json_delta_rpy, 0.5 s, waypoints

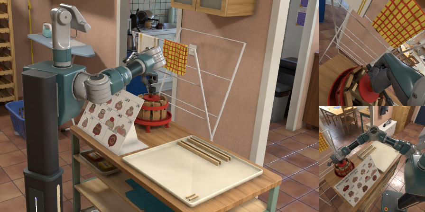R 744 -92 222, 14 -6 -99, 92 -37 15, 0, tips 21 44 81, 18 44 123, 6 44 74, -10 40 66, -22 38 60. Base. Camera -1237 -944 903, 87 35 -35, 39 -92 5

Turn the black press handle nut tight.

{"arm": {"position": {"x": -41.0, "y": -73.3, "z": -1.0}, "rotation": {"roll": 0.5, "pitch": 0.7, "yaw": -0.2}, "thumb": {"thumb_x": 0.6, "thumb_y": 0.8, "thumb_z": 0.6}, "index": {"index_x": -1.0, "index_y": 4.0, "index_z": 2.0}, "middle": {"middle_x": 0.0, "middle_y": 0.0, "middle_z": -0.1}, "ring": {"ring_x": -0.3, "ring_y": -0.7, "ring_z": -0.2}, "little": {"little_x": 0.0, "little_y": 0.2, "little_z": 0.4}}}
